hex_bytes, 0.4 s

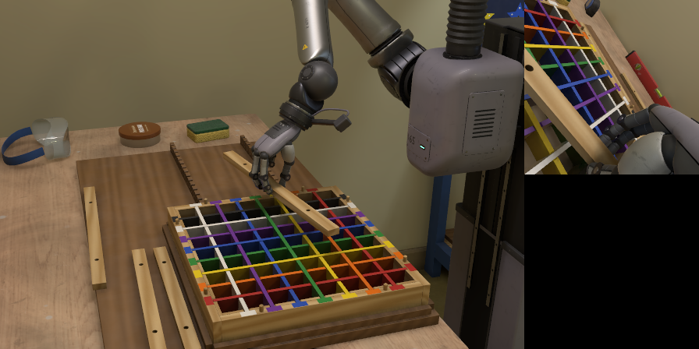R 20 523 1146, 0 100 0, -87 0 -49, 17, tips 13 23 104, 21 52 105, 5 52 106, -8 30 52. Base. Camera 636, 0 40 92, 100 0 0

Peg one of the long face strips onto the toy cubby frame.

C2953D7FC80C801972FAD800800800800800800800800800800800800800800800
